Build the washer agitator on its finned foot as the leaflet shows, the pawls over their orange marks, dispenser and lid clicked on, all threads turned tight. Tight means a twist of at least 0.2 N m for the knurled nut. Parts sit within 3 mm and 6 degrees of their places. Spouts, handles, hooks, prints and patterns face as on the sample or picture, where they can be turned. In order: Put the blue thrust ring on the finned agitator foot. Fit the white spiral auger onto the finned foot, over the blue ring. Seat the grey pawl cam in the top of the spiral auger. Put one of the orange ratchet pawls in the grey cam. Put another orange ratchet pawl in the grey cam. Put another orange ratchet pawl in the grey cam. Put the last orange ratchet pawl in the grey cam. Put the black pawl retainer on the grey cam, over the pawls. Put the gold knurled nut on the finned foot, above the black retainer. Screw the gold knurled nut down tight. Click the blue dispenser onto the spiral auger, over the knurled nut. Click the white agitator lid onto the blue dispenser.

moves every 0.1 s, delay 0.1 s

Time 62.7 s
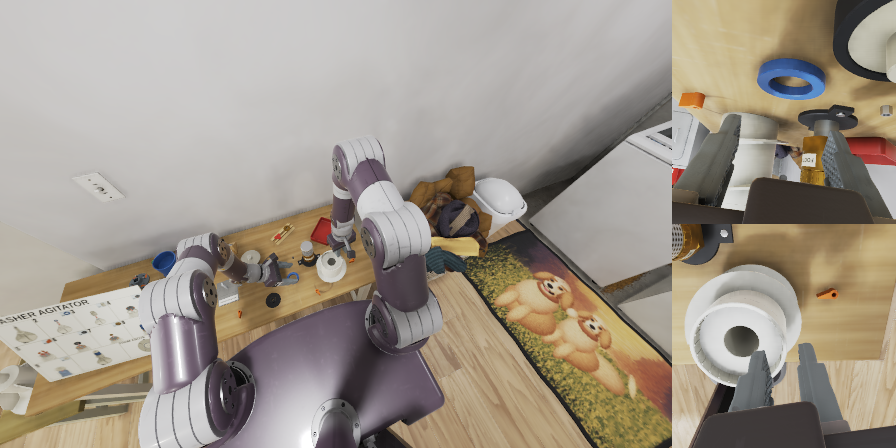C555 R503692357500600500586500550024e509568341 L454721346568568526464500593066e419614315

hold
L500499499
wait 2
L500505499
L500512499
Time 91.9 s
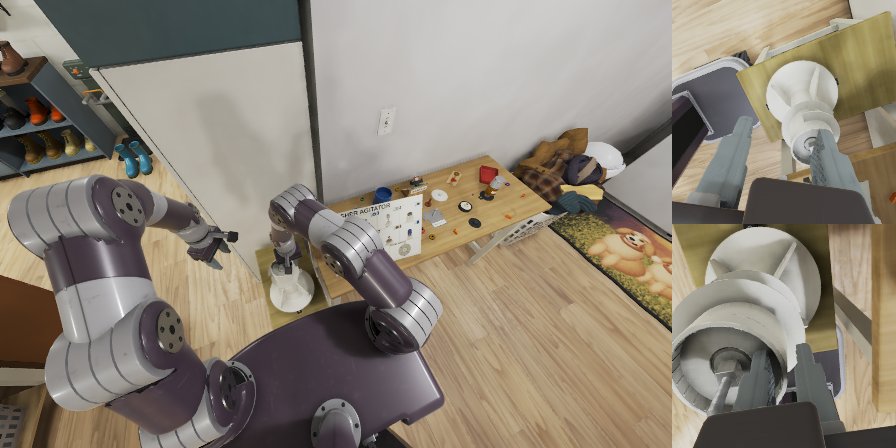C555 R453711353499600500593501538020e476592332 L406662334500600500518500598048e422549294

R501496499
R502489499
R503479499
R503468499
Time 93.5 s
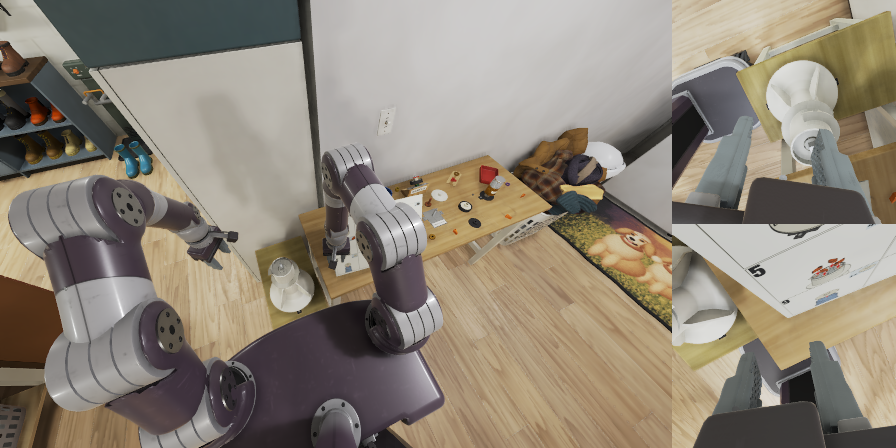C555 R504697351500600501600500502040e510572344 L406662334500600500518500598048e422550294

R554510498500512500500e546510515
R553509498500511499500e547510510
R553509497500511499500e548510506
R553509497500511499500e550510503
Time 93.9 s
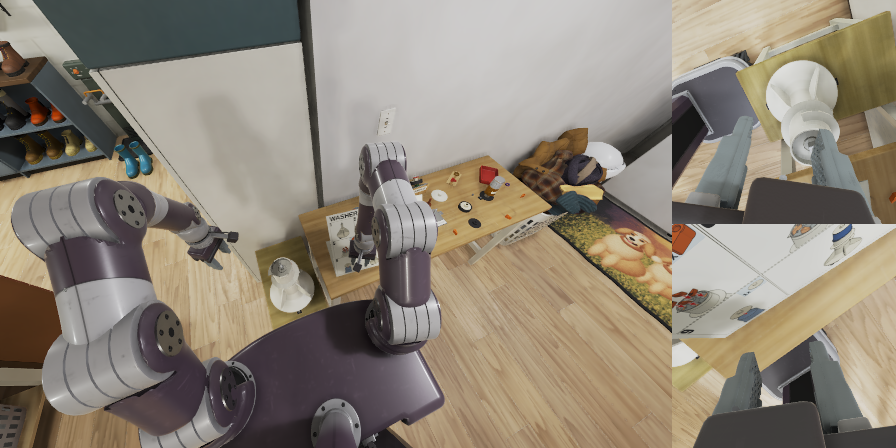C555 R527702349499600500599501484040e531576348 L406662334500600500518500598048e422550294

R553509497500511499500e550510500
R554509497500512499500
R554510497500512499500
R553510498500511499500
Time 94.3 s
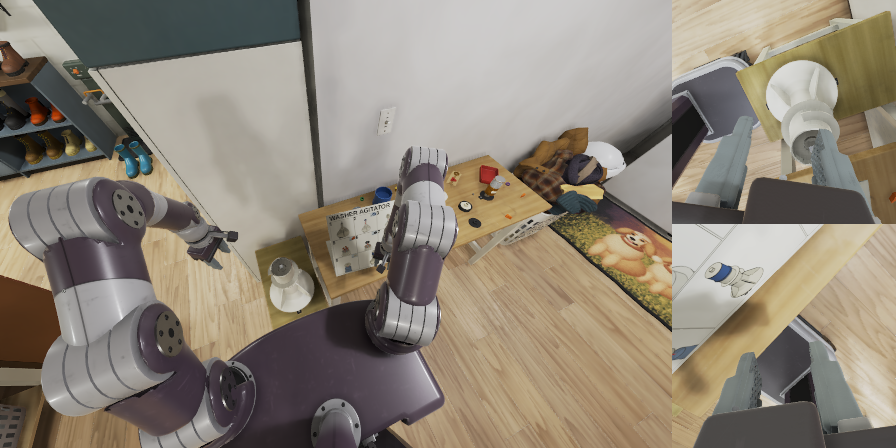C555 R551706348499600500594501467040e554580346 L406662334500600500518500598048e422550294

R553509498501511499500
R552509498501512499500
R553509499500512499500
R554508499500511499500
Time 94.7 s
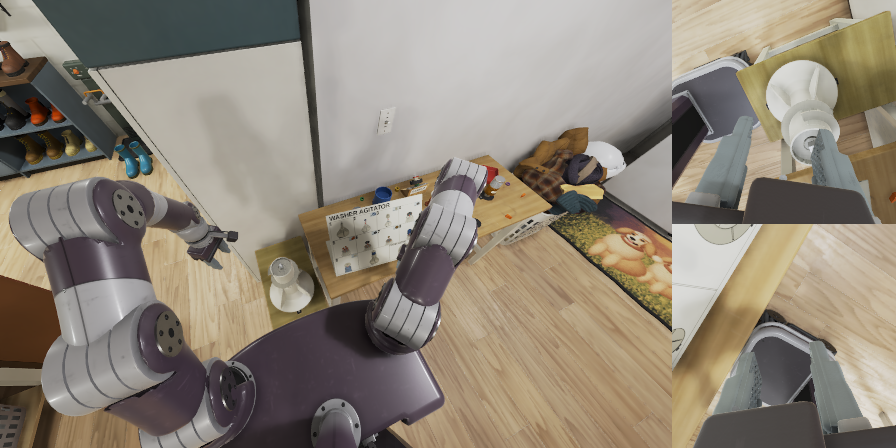C555 R573710347499600500587501451040e572585340 L406662335500600500518500598048e422550294

R554508500500511499500
R554508500500511500500
R554508498501511500500
R554509497501512499500
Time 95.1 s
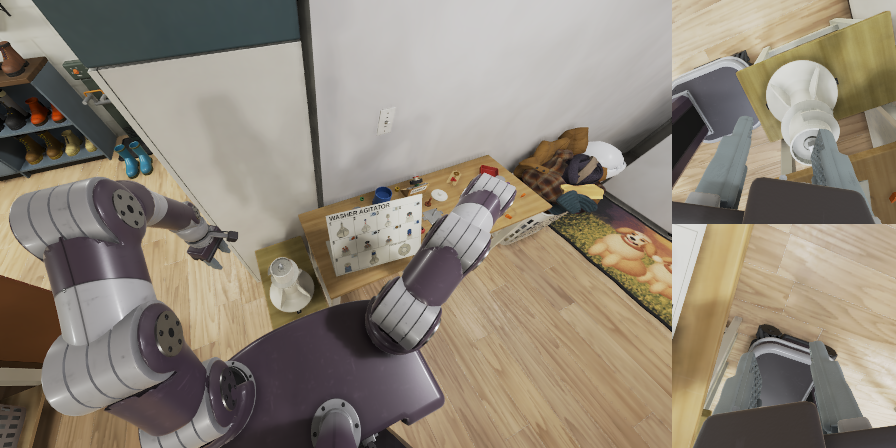C555 R597714346499600500578501437040e586591332 L406662335500600500518500598048e422550294

R552509497500511499500
R549508497500510499500
R541506498500509499500
R530505498500507499500
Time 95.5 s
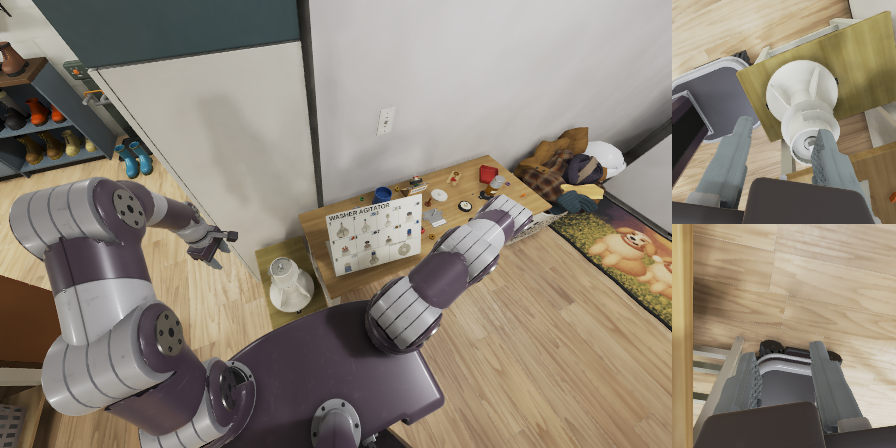C555 R618718345499600500567501425040e594601325 L406662335500600500518500598048e421550294

R517503498500504499500
R506500499
hold
hold
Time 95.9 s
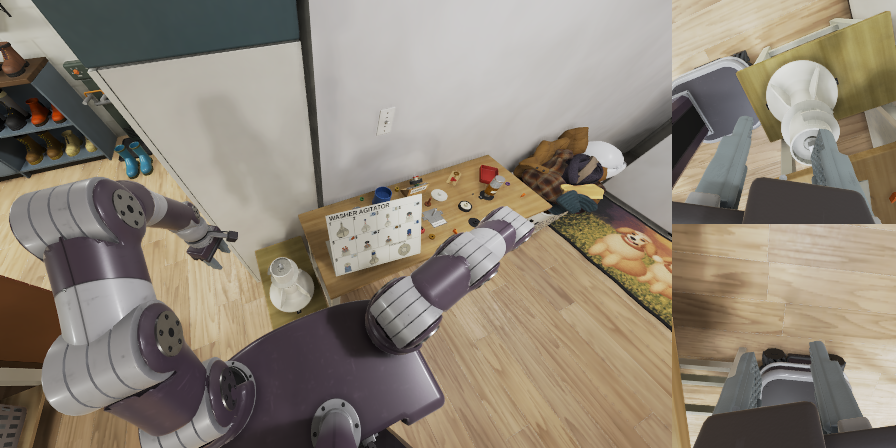C555 R625720345500600500563500422040e595604324 L405662335500600500518500598048e421550294

R500499499
hold
hold
B500496500
B500489500
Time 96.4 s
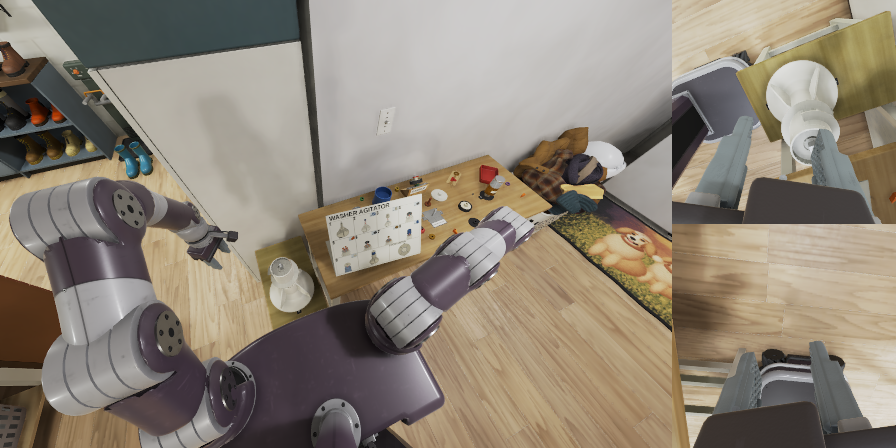C555 R625719345500600500563500422040e596604324 L406662335500600500518500598048e422550294

B500481501
B500473501
B501467500
B501461500
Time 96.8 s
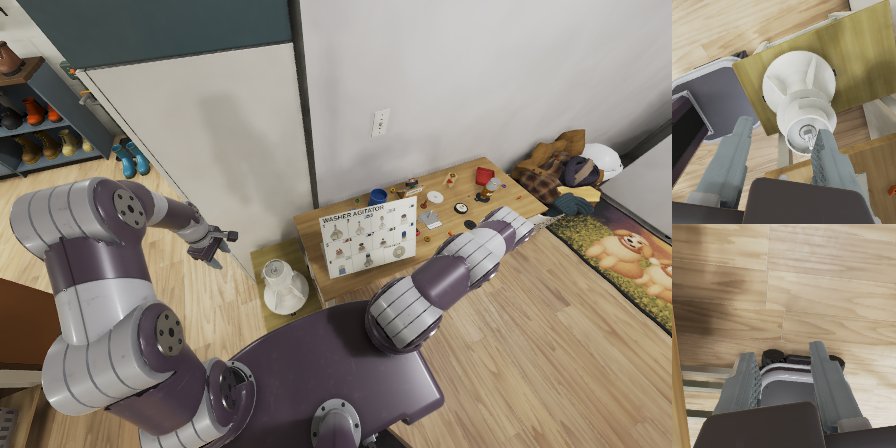C555 R626719345500600500563500422040e596604324 L406662335500600500518500598048e422550294

B500455501
B500450502
B501446501
B501443501
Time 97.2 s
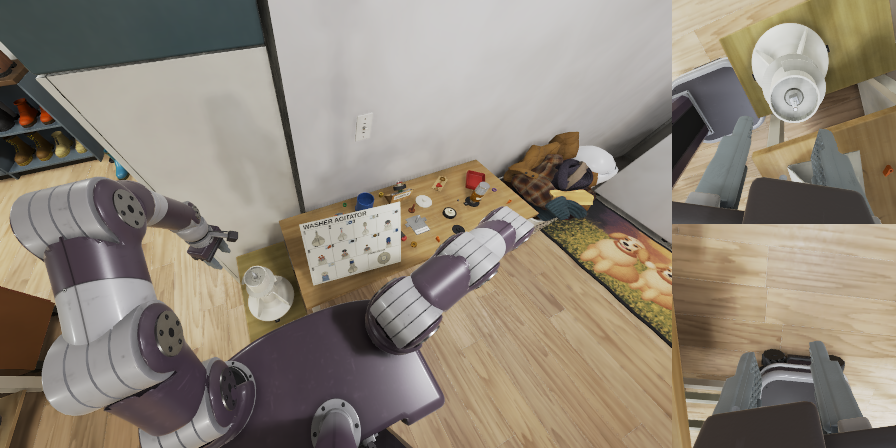C555 R625720345500600500563500422040e596604324 L406662335500600500518500598048e422550294

B501440501
B501437501
B501436501
B500436502
